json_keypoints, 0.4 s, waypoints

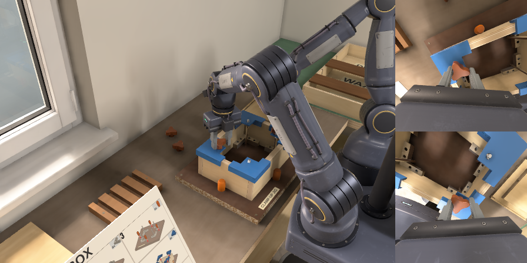R 344 -98 138, 0 0 -100, 60 -80 0, 39. L 450 87 137, 0 0 -100, -46 -89 0, 39. Base. Camera -67 907 908, 48 -64 -60, -80 -60 1
{"right": {"points": [344.4, -98.3, 258.2, 326.5, -74.6, 138.3, 361.6, -121.8, 138.1]}, "left": {"points": [450.6, 86.9, 256.7, 436.7, 61.0, 136.7, 463.6, 113.5, 136.8]}, "base": [0.0, 0.0, 0.000]}

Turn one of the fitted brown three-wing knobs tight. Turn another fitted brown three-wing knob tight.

{"right": {"points": [341.5, -99.3, 258.6, 339.9, -77.2, 138.7, 342.3, -120.8, 138.5]}, "left": {"points": [449.7, 87.8, 257.0, 430.9, 76.4, 137.0, 467.9, 100.4, 137.0]}}
